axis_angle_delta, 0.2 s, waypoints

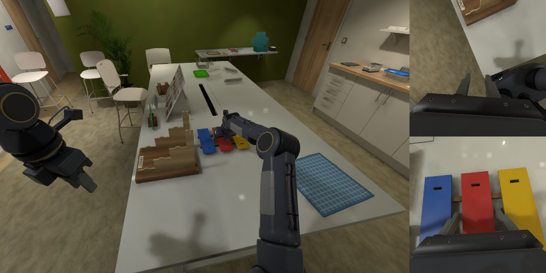R 731 -402 20, 52 -10 -85, -18 -98 0, 83. L 388 148 284, 11 -9 -99, -61 -79 0, 34. Base. Head -21 38. Camera 54 -32 619, 74 -29 -61, -36 -93 0

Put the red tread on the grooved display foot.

right position: 0.0 0.1 0.0; gripper: 4.3
left position: 0.0 0.0 0.0
